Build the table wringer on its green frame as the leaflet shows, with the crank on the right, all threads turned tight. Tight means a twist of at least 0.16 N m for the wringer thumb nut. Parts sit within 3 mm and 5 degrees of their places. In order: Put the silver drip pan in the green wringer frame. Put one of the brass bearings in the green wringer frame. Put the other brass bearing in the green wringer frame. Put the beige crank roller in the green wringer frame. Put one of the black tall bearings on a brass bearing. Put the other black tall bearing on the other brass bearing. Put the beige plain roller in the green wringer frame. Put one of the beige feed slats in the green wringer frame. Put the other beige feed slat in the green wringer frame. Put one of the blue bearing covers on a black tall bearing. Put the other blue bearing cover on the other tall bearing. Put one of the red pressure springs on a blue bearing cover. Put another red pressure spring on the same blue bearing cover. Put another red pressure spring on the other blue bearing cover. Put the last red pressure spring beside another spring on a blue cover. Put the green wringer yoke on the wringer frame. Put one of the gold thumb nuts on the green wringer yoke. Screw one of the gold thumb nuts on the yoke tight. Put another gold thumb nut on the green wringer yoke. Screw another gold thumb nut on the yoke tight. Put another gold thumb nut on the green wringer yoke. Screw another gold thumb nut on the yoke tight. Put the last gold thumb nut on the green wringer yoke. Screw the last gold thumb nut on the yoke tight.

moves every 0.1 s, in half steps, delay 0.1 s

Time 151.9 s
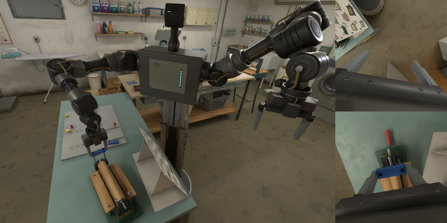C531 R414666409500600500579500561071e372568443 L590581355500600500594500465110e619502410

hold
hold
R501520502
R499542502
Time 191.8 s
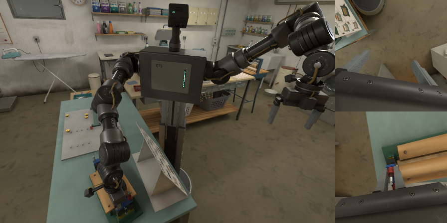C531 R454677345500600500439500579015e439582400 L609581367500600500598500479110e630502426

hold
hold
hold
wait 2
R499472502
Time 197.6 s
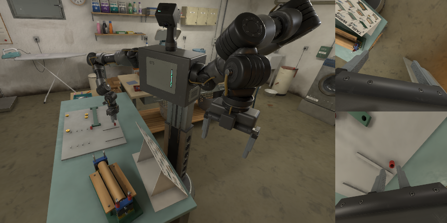C531 R398698527500600500527500596028e367584564 L543581338500600500579500439110e588502382

R498520507
R500534506
R499542502
R500538500
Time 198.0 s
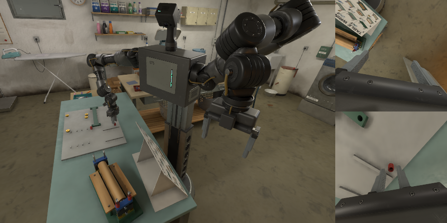C531 R398702528500600500527500596028e367586563 L543581338500600500579500439110e588502382

R498528501
R500516500
hold
hold
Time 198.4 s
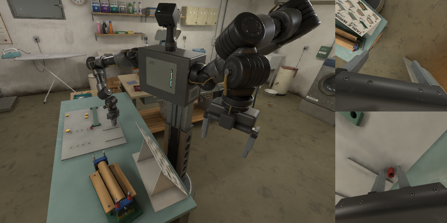C531 R398708528500600500527500596028e367590560 L543581338500600500579500439110e588502382

R500498500500502500479
hold
hold
hold
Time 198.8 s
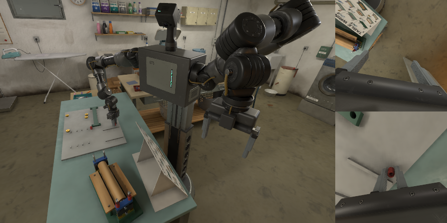C531 R398707528500600500528500596021e367590560 L543581338500600500579500439110e588502382

hold
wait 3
R502476493
R504452484500498500500
R508440464500492500500
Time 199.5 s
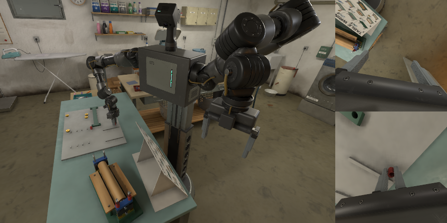C531 R398705528500600500527500596016e367589561 L543581338500600500579500439110e588502382

R513444440500484500500
R519448409500476500500
R521452389502472499500e462514373
R523454374502470499500e463512340
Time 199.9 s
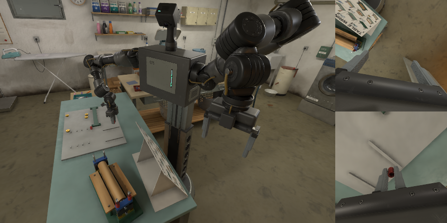C531 R401694515500600499516501599016e364587556 L543581338500600500579500439110e588502382

R524454372502468501500e471504327
R527454373500468500500e488492326
R527452375500470500500e498482334
R526452377500470500500e508470345
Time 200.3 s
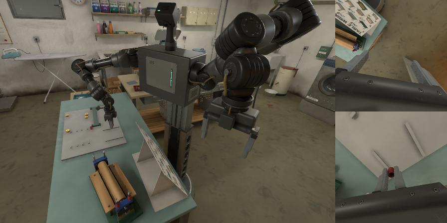C531 R405685490500600499495501600016e359588524 L543582338500600500579500439110e588502382

R526450376500470500500e521464354
R524454376501470502500e527462367
R526454376500470500500
R527452373500470500500
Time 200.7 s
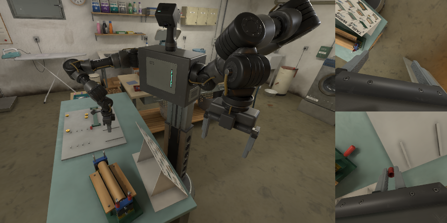C531 R410675465500600500474500597016e361582495 L543581338500600500579500439110e588502382

R526452376500470500500e541452400
R526452376500468500500e548434400
R524452378500470500500e554434407
R525456380498470501500e555450419
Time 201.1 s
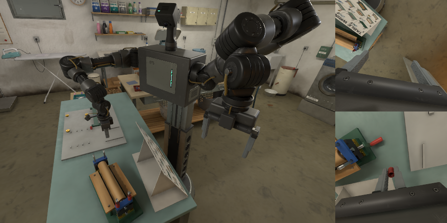C531 R414667444500600500457500590016e370572474 L543581338500600500579500439110e588502382

R524460384498472501500e552464430
R519472409498478499500
R512482436499484498500
R505492469500492500500
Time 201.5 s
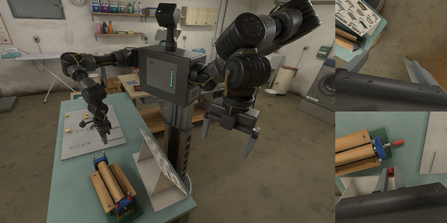C531 R419659420500600500440500580016e380564460 L543582338500600500579500439110e588502382

R501498489
hold
hold
R500500500
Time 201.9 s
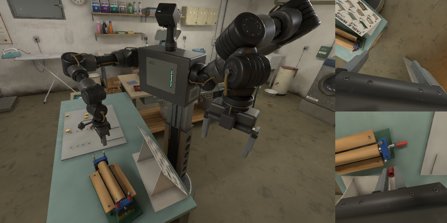C531 R419658417500600500438500579016e382563458 L543581338500600500579500439110e588502382

R500500492
R498500478
R496508472
R496518478
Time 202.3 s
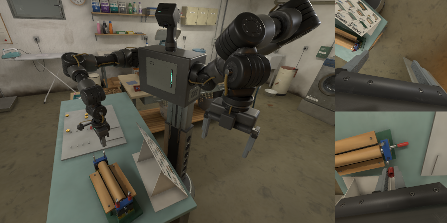C531 R419658416500600500438500579016e383563457 L543581338500600500579500439110e588502382

R497526488
R498526494
R499522498
R501518502
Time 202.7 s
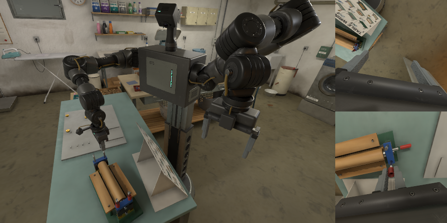C531 R419663412500600500438500579016e385566455 L543581338500600500579500439110e588502382

R501512502
hold
hold
hold
hold
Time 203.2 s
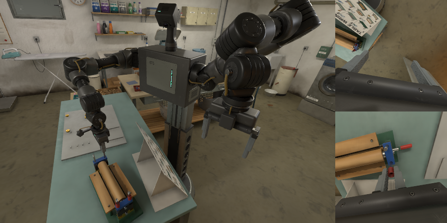C531 R419665412500600500438500579016e385568455 L543581338500600500579500439110e588502382

hold
hold
R498498501
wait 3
R501518502
R501536502
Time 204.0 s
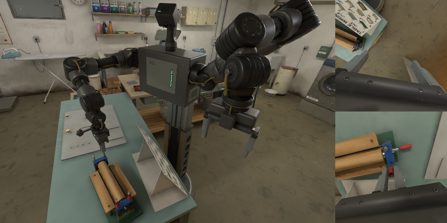C531 R418665413500600500438500579016e385568455 L543581338500600500579500439110e588502382

R501550502
R500552500
R500542500
R500528500
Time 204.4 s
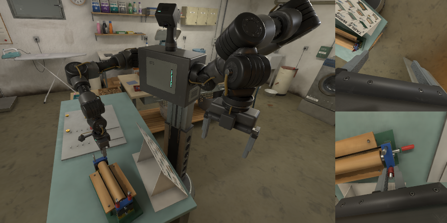C531 R419675413500600500438500579016e386574454 L543581338500600500579500439110e588502382

R501512502
R501504502
hold
hold
R500500500500500500510
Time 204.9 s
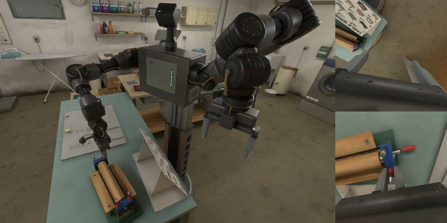C531 R419677413500600500438500579016e386577454 L543581338500600500579500439110e588502382

R500500500500500500509
hold
hold
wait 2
R500472500
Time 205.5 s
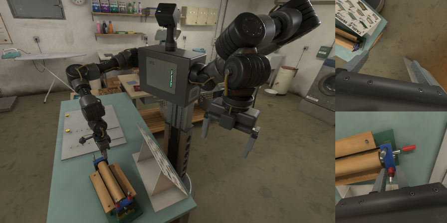C531 R419677413500600500438500579025e386577454 L543581338500600500579500439110e588502382

R498442501e494454500
R497418503
R495420512500502500503
R485444527502510499500
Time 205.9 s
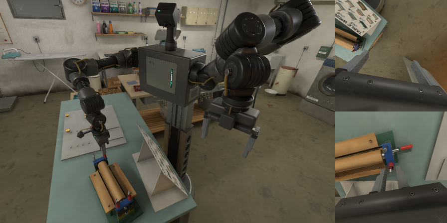C531 R418666413500600500438500579025e385570455 L543581338500600500579500439110e588502382

R470472546502520499500
R449506576502534499500
R435526597500542500500
R425542614500548500500e428530603
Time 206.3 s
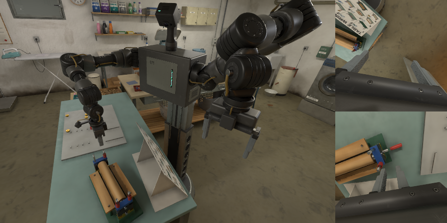C531 R413661421500600500449500586025e378566463 L543582338500600500579500439110e588502382

R425546618500548500500e434528609
R427548618500548500500e438528621
R428548615500548500500e447530624
R427548613500548500500
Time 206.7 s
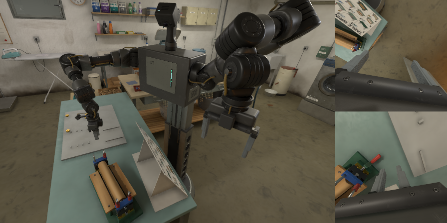C531 R397671446500600500483500598028e365571484 L543581338500600500579500439110e588502382

R427548613502548499500
R426548616500548500500
R426546616500548500500
R428546615500548500500e495516629
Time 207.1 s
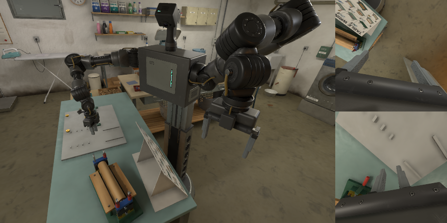C531 R383680469500600500516500599028e358577510 L543581338500600500579500439110e588502382

R427546613500548500500e502508620
R425548614500548500500e509506614
R427546613500548500500
R429546611500548500500
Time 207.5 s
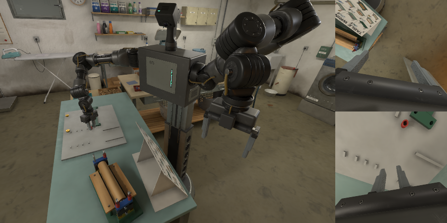C531 R370688488500600500543500590028e358580534 L543581338500600500579500439110e588502382

R433542603501544502500
R447534582501534502500
R461524559501524502500
R481510529498512501500
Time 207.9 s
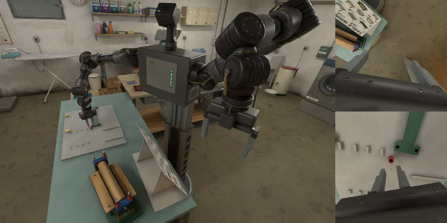C531 R357697509500600501568499574028e361581550 L543581338500600500579500439110e588502382

hold
R500500500
hold
hold
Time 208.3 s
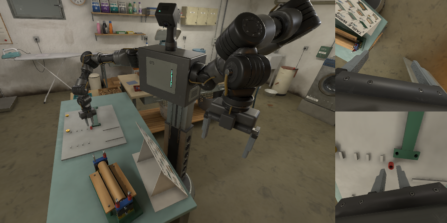C531 R355698513500600500572500570028e362581552 L543581338500600500579500439110e588502382

hold
hold
R501500498
hold
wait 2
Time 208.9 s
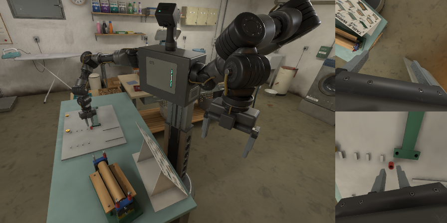C531 R355698512500600500572500570028e362581552 L543581338500600500579500439110e588502382

R501520502
R501540502
R501548502
R498540501
